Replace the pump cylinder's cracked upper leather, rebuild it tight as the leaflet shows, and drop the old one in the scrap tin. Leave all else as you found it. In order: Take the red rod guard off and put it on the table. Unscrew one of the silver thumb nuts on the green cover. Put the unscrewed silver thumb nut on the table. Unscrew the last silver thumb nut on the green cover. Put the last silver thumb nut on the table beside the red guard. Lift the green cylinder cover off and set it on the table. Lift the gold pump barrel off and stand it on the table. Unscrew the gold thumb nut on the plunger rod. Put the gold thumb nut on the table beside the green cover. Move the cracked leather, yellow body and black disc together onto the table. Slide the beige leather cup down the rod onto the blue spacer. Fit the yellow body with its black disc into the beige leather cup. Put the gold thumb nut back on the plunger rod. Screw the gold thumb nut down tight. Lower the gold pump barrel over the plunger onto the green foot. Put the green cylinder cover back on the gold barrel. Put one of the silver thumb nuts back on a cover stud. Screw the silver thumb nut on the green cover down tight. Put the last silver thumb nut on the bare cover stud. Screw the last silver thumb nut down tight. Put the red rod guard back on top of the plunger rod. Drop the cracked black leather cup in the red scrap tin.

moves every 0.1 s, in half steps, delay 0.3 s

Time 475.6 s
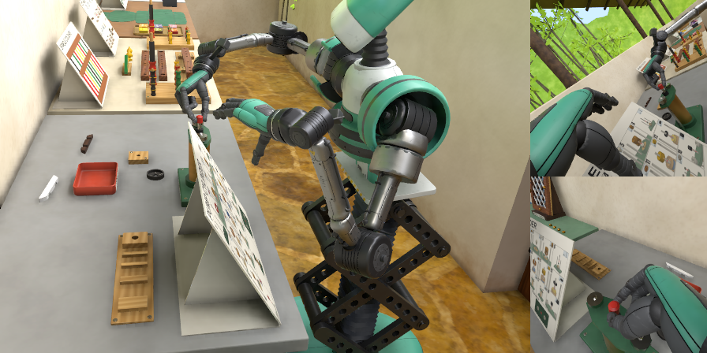C527 R465626570532580449418496443005t516533624i516560626m507544564r490543557l478541552e522592676 L496605496460580546553560440096t515512623i521394624m504394625r487393622l472396602e563654468

Rm500500502l500500501
Rr500500501
hold
Rm500500501l501499501
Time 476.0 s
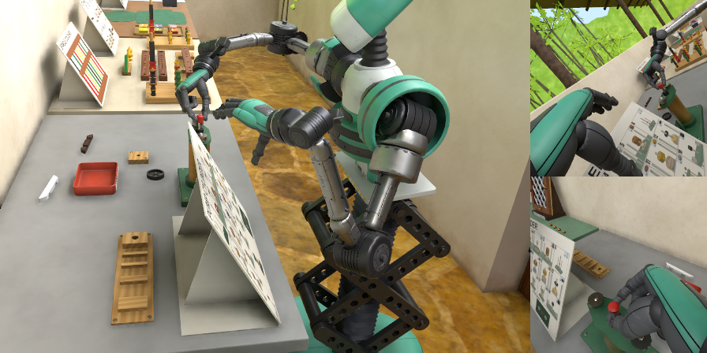C527 R466625570532580449418496443005t515532624i516560626m507544566r490542559l479541553e522592677 L496605496460580546553560440096t515512623i521394624m504394625r487393622l472396602e563654468

Rt501503499i500496499
Rt500501500i500499500l500501500
Rt500499500i500501500m500500499l499501499
Rt500499500i500501500
Rt500498500i500501500
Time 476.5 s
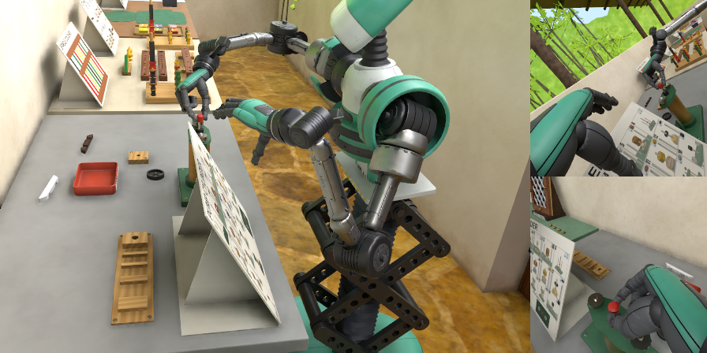C527 R466625570532580449418496443006t515532624i515561626m507544567r490542560l479540554e522592677 L496605496460580546553560440096t515512623i521394624m504394625r487393622l472396602e563654468

R500500500t501498500i500502500
Rt501495500i500507499m500500501r500500501l501500501
Rt501492500i500509499m500500502r500500502l501498503
Rt500494500r500500503l501499503
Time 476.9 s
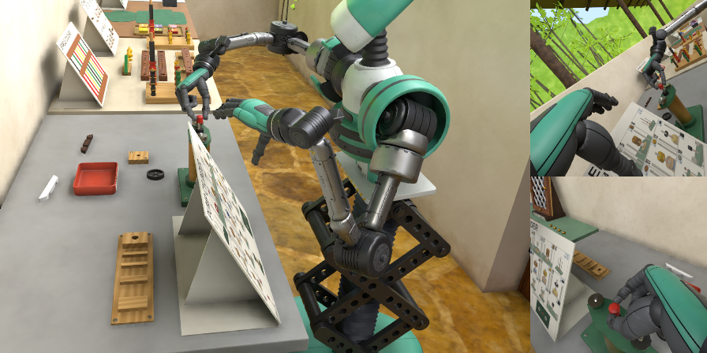C527 R466624570532580448418496443009t515529625i515563626m507544566r490542559l478541553e522592676 L496605496460580546553560440096t515512623i521394624m504394625r487393622l472396602e563654468

Rm499500506l500500503
Rr500500502l500500502
Rm499500505r500500502l500500502
R500496500m500500502
